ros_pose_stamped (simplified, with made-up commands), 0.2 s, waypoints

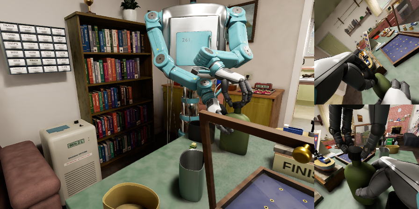R 537 106 96, 34 62 -71, 88 -48 0, 53, tips 16 12 124, 21 80 125, 4 80 125. L 545 116 194, 16 19 -97, -62 -74 -25, 26, tips 15 -26 124, 21 -66 125, 4 -67 125. Base. Camera 1166 -112 350, -96 -10 -25, -10 99 -3
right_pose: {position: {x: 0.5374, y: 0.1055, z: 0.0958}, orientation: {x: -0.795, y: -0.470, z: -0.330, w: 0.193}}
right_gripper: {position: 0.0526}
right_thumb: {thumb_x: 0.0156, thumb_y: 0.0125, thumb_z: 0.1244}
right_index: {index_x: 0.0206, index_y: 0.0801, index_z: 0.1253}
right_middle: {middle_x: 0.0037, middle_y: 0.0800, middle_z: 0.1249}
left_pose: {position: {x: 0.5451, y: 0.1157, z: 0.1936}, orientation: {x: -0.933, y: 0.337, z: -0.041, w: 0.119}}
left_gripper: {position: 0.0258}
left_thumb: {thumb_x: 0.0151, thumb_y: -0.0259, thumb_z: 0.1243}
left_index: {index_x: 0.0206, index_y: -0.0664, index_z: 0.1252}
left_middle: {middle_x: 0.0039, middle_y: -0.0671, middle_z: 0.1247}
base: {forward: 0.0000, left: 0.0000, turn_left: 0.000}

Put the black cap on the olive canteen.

right_pose: {position: {x: 0.5375, y: 0.1050, z: 0.0947}, orientation: {x: -0.798, y: -0.468, z: -0.328, w: 0.192}}
right_gripper: {position: 0.0376}
right_thumb: {thumb_x: 0.0167, thumb_y: 0.0399, thumb_z: 0.1190}
right_index: {index_x: 0.0208, index_y: 0.0621, index_z: 0.1223}
right_middle: {middle_x: 0.0041, middle_y: 0.0696, middle_z: 0.1227}
left_pose: {position: {x: 0.5469, y: 0.1175, z: 0.1885}, orientation: {x: -0.940, y: 0.340, z: -0.004, w: 0.008}}
left_gripper: {position: 0.0108}
left_thumb: {thumb_x: 0.0168, thumb_y: -0.0383, thumb_z: 0.1213}
left_index: {index_x: 0.0202, index_y: -0.0572, index_z: 0.1229}
left_middle: {middle_x: 0.0042, middle_y: -0.0652, middle_z: 0.1244}
base: {forward: 0.0002, left: 0.0004, turn_left: -0.001}
